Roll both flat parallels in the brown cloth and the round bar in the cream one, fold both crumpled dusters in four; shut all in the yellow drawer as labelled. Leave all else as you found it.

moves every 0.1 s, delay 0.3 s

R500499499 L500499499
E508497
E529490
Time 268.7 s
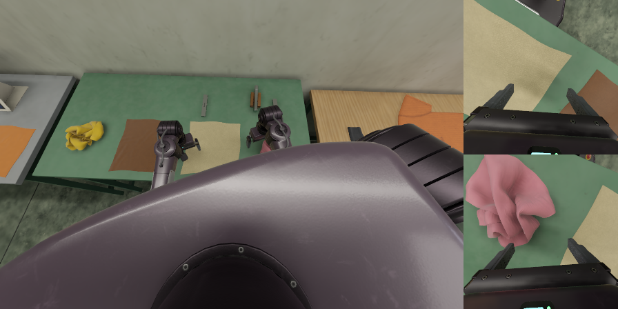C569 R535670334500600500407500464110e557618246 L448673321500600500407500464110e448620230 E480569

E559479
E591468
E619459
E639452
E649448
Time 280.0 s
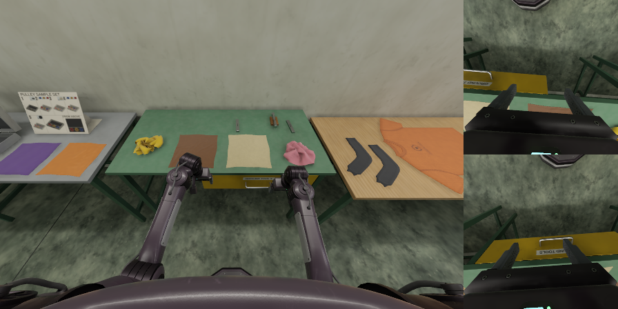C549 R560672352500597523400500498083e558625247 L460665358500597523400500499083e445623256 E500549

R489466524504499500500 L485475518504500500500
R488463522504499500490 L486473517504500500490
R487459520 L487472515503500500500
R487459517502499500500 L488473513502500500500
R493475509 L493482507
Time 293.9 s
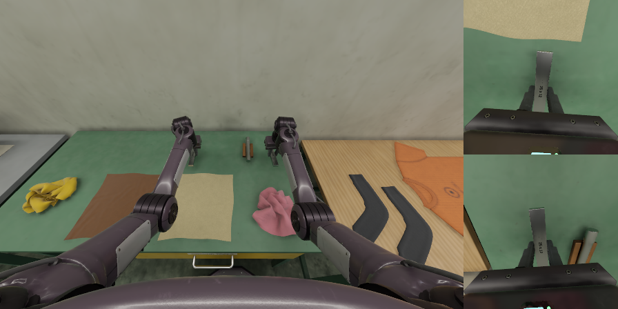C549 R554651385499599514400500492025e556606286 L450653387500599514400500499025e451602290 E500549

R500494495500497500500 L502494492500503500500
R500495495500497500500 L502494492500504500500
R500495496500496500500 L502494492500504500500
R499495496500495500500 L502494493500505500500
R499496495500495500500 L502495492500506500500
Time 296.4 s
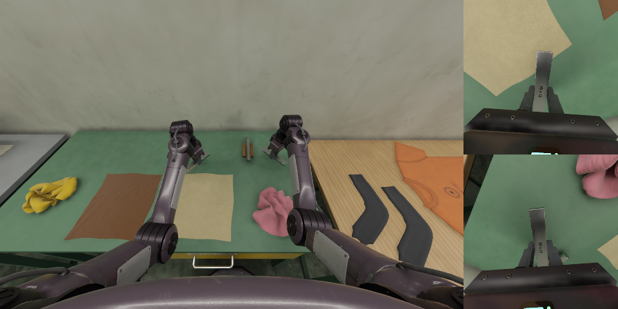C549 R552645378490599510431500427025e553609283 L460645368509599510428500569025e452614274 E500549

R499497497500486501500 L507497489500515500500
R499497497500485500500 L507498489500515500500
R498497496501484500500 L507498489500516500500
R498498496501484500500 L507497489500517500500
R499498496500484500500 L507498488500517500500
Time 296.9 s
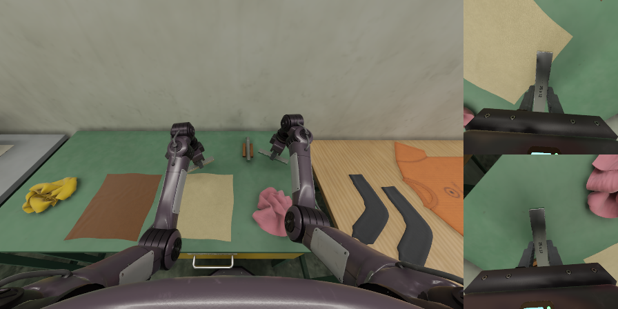C549 R552644377487599506457500410025e551607285 L465645362512599506453500588025e455616271 E500549

R499498497500484500500 L508498488500517500500
R499497497500483500500 L508498488500518500500e502501499
R499497497500482500500 L508498488500519500500e499501499
R499498497500484500500 L507498489500517500500e498501499
R499497497500490500500 L504498493500510500500
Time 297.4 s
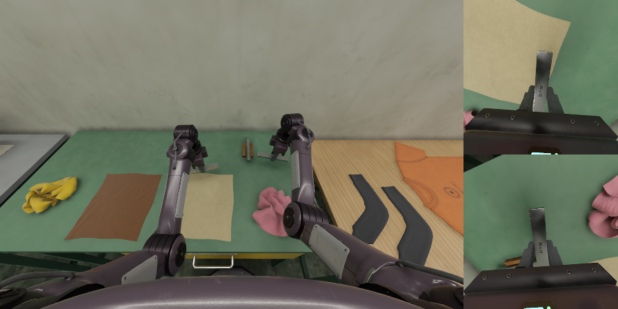C549 R551644376486599501488500401025e550606287 L469644356514599502486500599025e458617268 E500549

L501498496
L500498498
hold
hold
hold
R499498498
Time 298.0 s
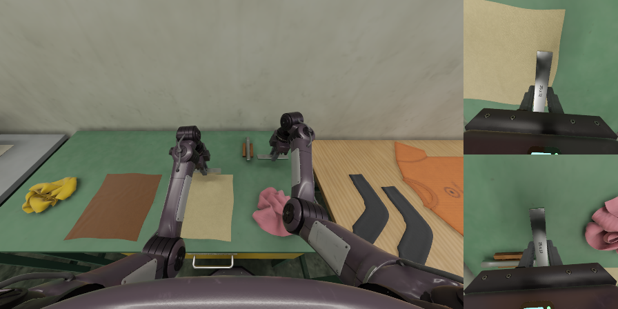C549 R551644375486599499501500400025e550604288 L471644354514599500499500600025e458617267 E500549

R499497497 L499497498
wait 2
L499498498501501500500
hold
L500498499500500500500
L500498499e495498505
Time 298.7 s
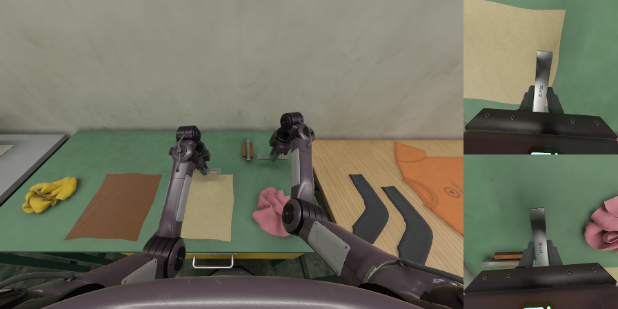C549 R551644375486599499501499400025e550605288 L471644354514599500499500600025e457617267 E500549

Le492498505
hold
Le495499505
hold
hold
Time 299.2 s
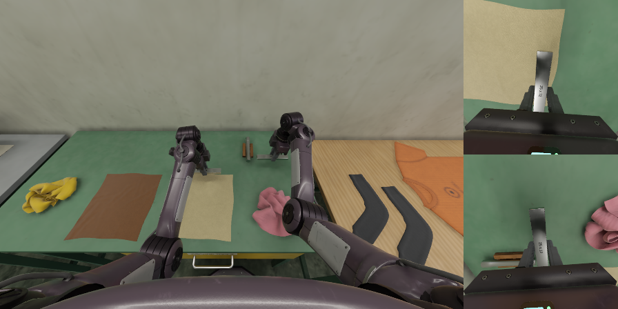C549 R551644375486599499501500400025e550605288 L471644354514599500499500600025e455617268 E500549

hold
B500502500
B500507500
B499514500
B499522500
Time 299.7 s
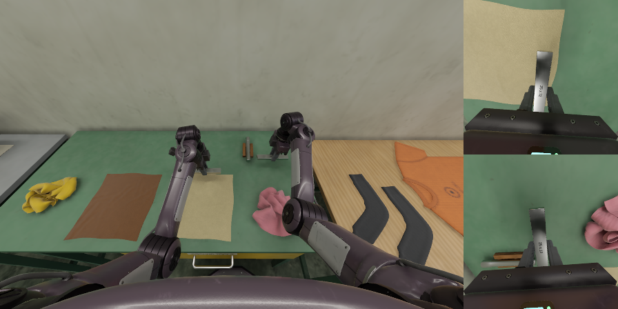C549 R551644375486599499501500400025e550605288 L471644354513599500499500600025e454617268 E500549

B499530500
B498536500
B498542500
B498548500
B498553500
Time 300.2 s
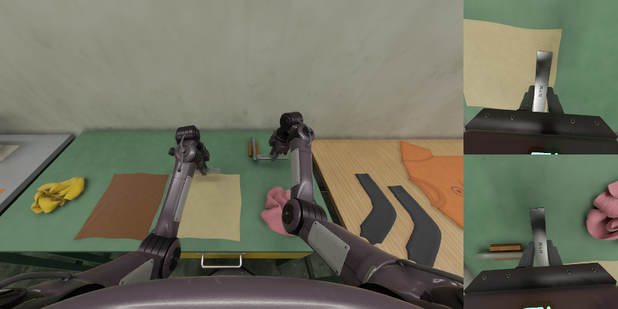C549 R550644375486599499501499400025e552605288 L470644354514599500499500600025e456617268 E500549

B497557500
B497560500
B497563499
B497565499
B497566500
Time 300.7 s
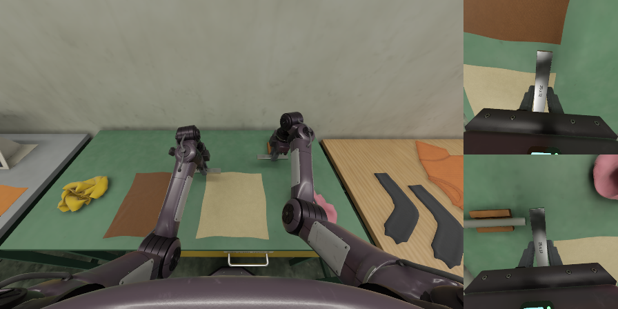C549 R551644375486599499501499400025e550605288 L471644354514599500499500600025e454617268 E500549

B497566500
B497565500
B497563500
B498561500
B498558500
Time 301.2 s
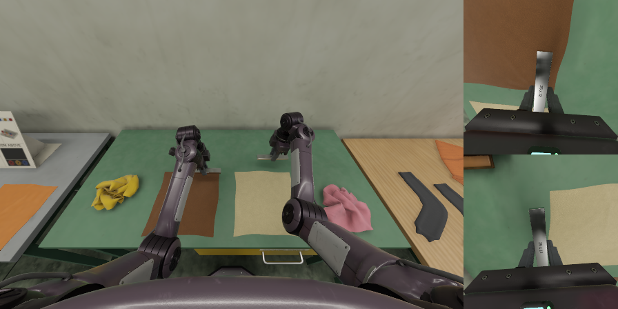C549 R551644375486599499501499400025e554605288 L471644354514599500499500600025e458617268 E500549

B498554500
B498548500
B498543499
B498537499
B498531500
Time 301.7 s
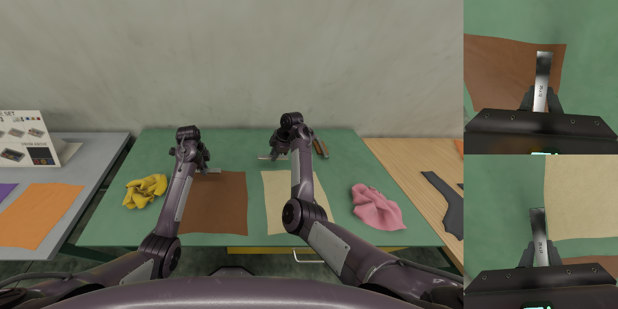C549 R551644375486599499501500400025e553605288 L471644354514599500499500600025e458617268 E500549

B499524500
B499516500
B500508500
hold
hold
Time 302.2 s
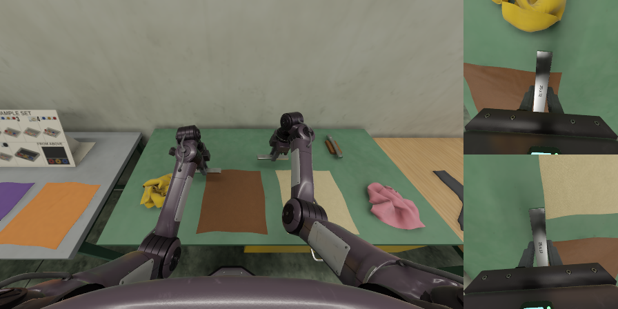C549 R551644375486599499501499400025e552605288 L472644354514599500499500600025e456617268 E500549

hold
hold
hold
R499497498
R500494498e503494503 L500494499e501495504
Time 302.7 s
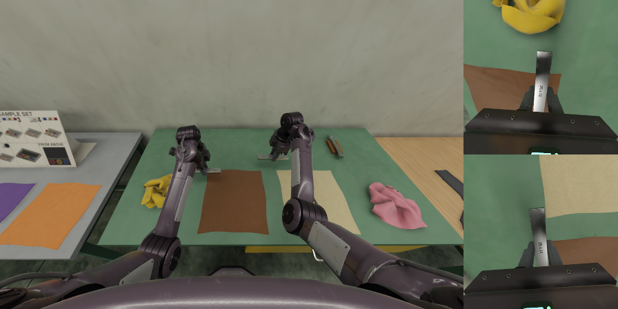C549 R551644375486599499501500400025e550605288 L471644354514599500499500600025e454617268 E500549

R500488499e503487503 L500487499e501488504
R500480499e502480503 L500480498e501481503
R500474498e502476504 L500475498e500478504
R499472497e501476504 L500473498e500477505
R499475498e502476504 L499475499e501477504
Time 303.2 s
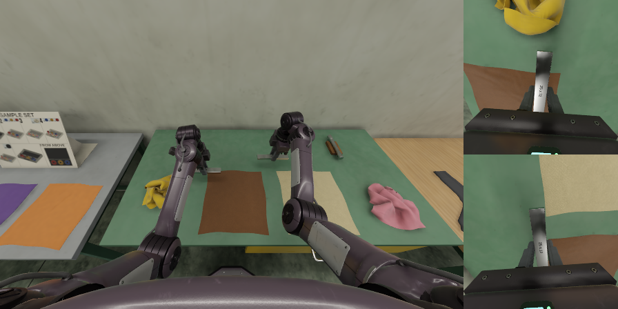C549 R551643375486599499501499400025e550605288 L471643354514599500499500600025e454617268 E500549

R500477498e503476504 L499477499e501477504
R500477499e503476503 L500477499e501478504
R500479498e503478503 L500479498e501478503
R500479498e503477503 L500479498e501478503
R500478498e503477503 L499478498e501478503
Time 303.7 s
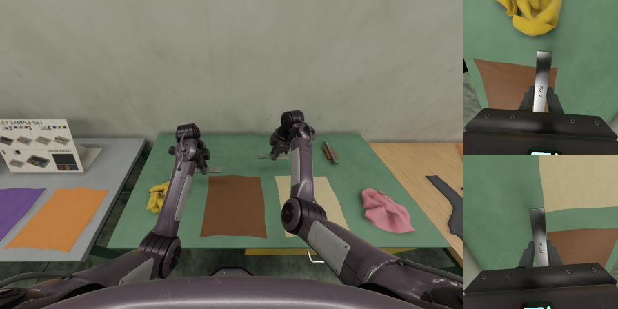C549 R551642375486599499501499400025e549604288 L471642354514599500499500600025e454617269 E500549

R500479498e503477503 L499480498e501478503
R500485498e504480502 L500486498e501480502
Re504488502 L500493499
hold
hold
